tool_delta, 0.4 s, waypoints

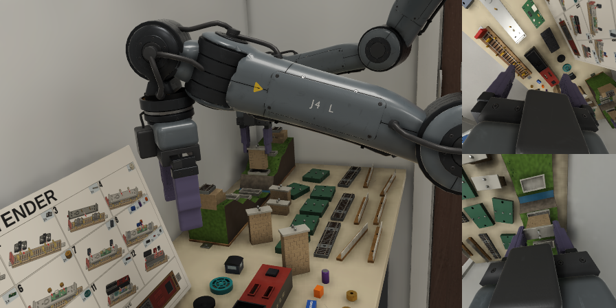R 39 393 1242, 0 100 0, -91 0 41, 55. L -91 252 571, 0 100 0, -31 0 95, 94. Base. Camera 516, -3 31 95, 100 9 0

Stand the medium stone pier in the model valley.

R500500507500500500489 L500500500
